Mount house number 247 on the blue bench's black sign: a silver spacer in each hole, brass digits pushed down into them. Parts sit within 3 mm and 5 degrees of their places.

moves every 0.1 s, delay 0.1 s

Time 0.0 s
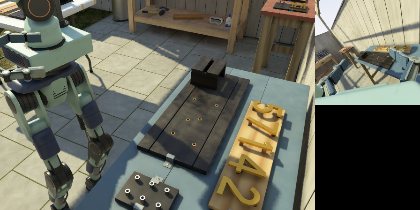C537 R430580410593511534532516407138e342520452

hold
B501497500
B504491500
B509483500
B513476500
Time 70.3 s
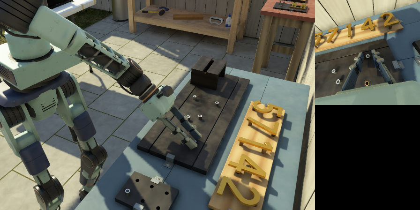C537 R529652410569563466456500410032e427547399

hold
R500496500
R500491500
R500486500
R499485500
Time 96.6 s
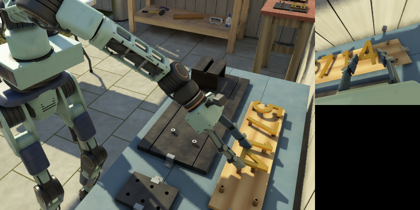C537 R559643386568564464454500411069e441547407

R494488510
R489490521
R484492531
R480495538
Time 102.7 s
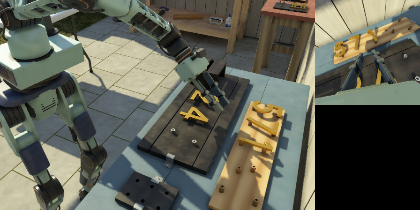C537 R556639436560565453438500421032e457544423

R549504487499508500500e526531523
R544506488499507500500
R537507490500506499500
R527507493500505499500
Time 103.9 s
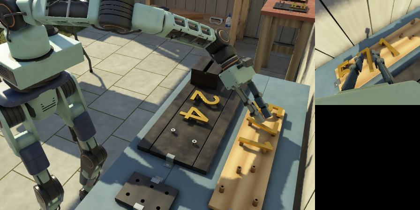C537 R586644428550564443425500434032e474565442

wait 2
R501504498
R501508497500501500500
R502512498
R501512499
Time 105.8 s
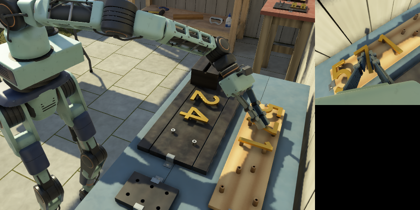C537 R587651427550564442424500435013e475570443

hold
R500497500
R500493500
R500487499
R500484499
R500482500
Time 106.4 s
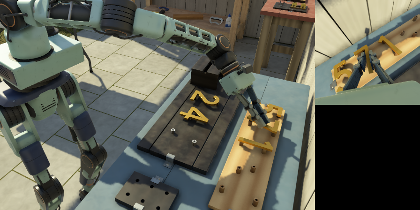C537 R587648427550564442424500435013e475568443

R499482500
R495484500
R488487498
R476491494499500500500
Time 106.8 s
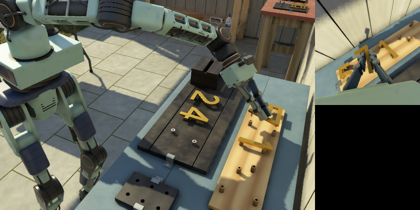C537 R586641427550564442424500435013e473563441

R465493491
R457495489
R454498488e475478471
R452501488e474481472
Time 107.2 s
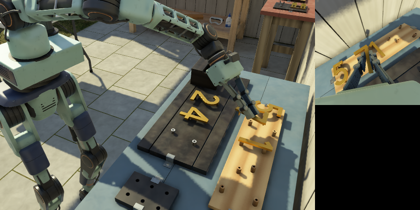C537 R572637424551564442425500434013e466552431

R452501488
R452501488
R452502488
R453503488
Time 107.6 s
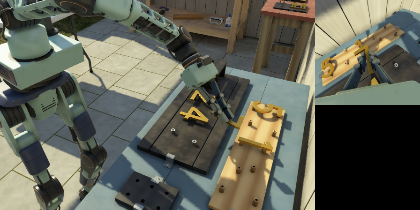C537 R554637419551564442425500434013e454544420

R454505488
R460506490
R466507491
R475507494
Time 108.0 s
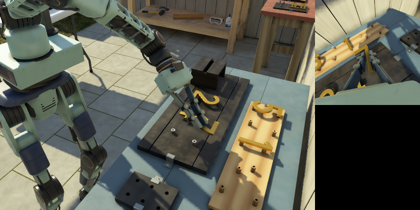C537 R531639414551564442425500434013e443537413

R483506496
R491505498500501500500
R496504498
R498503499
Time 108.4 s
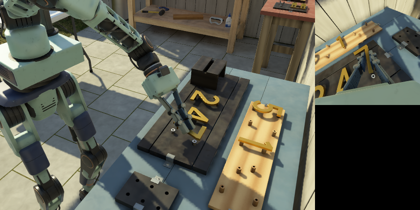C537 R523642412550564442424500435013e440537410

hold
Re499503498
hold
hold
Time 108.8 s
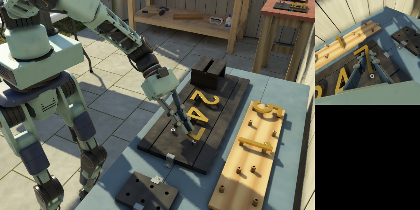C537 R523643412550564442424500435013e440538410

hold
hold
R497501505
R494503510
R495503509
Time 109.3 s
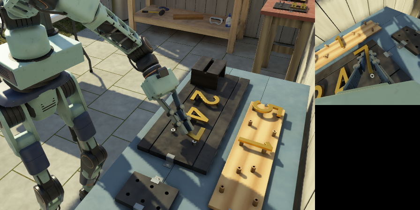C537 R522643413550564442424500435013e440538410

R496503506
R498503503
R499503501
R500504500
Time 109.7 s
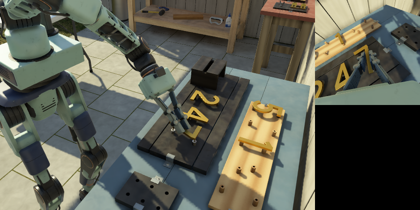C537 R520645416550564442424500435013e441539410

R500505500
R500506500
R500507500
R500509500
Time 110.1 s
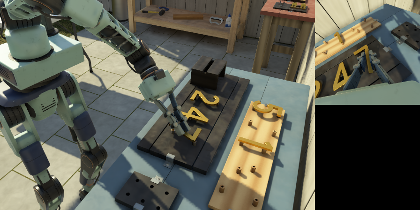C537 R520647415550564442424500435014e442541410

R500510500
R500510500
R500509500
hold
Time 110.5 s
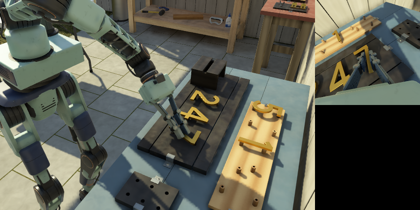C537 R520650415550564441424500435014e443544410

R500505500
R500504500
R500502500
hold
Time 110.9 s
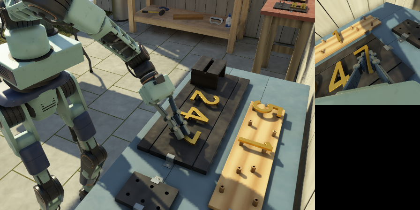C537 R520650415551563441424500435013e444544410

hold
R500502500501500501514
hold
hold
hold
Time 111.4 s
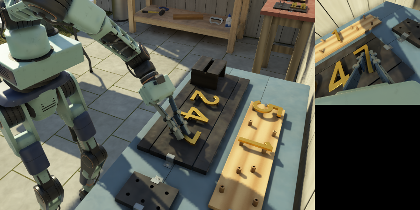C537 R520651416550564442424500435020e444544410

R500499500
hold
hold
R500495500
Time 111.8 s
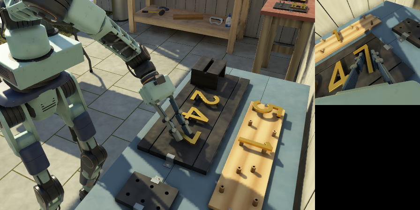C537 R520651415550564442424500435028e443544410

R500491500
R500487500
R499483501500500500540
R494478507500500500540
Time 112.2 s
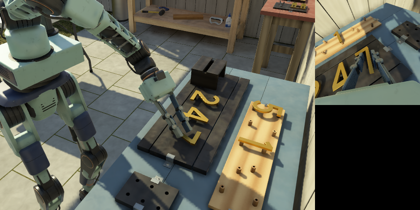C537 R521646415550564442424500435028e442541410

R488475514500500500540
R484473517500500500537
R483470518e488476508
R484470519
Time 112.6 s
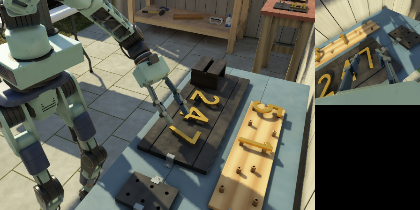C537 R515635422550564442424501435066e438532413

R485473517
R489480512
R493488508
R497495504
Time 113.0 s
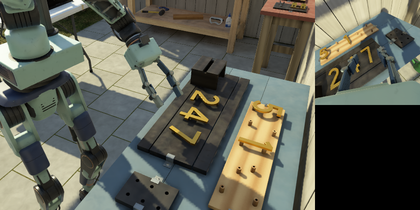C537 R509624428550564442424501435070e433522417

hold
hold
hold
hold
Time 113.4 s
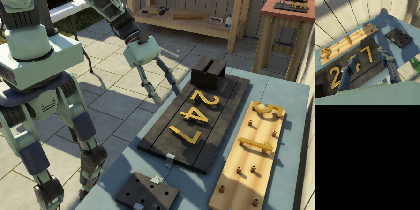C537 R509623429550564442424500435070e432521417

hold
hold
hold
hold
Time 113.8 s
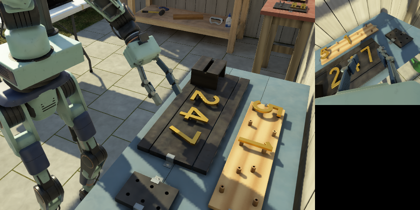C537 R509623429550564442424500435070e433521417

done
